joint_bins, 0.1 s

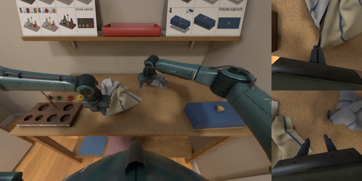R joints 87 18 -92 70 -105 70 -146, 620 -62 119, 34 9 -94, 36 -93 4, 48. L joints 106 47 -117 123 81 -69 76, 409 178 107, 18 0 -98, -1 -100 -1, 2. Torso joints 337. Base. Head 0 41. Camera 113 0 512, 75 0 -66, 0 -100 0

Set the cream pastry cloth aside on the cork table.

128 128 128 130 133 132 119 111 128 128 128 128 128 128 128 1 128 128 128 128 128 128
